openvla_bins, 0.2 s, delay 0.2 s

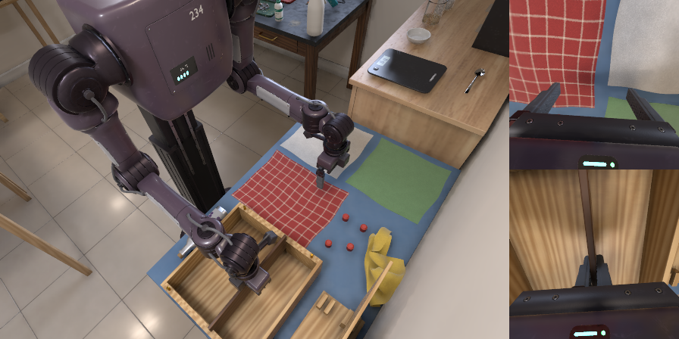R -9 297 810, 10 59 80, 76 48 -45, 7. L 246 11 1001, 10 58 80, 65 -65 39, 110. Base. Camera 901, -10 -59 -80

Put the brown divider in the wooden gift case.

128 131 131 128 128 128 0 128 128 128 128 128 128 255 128 128 128
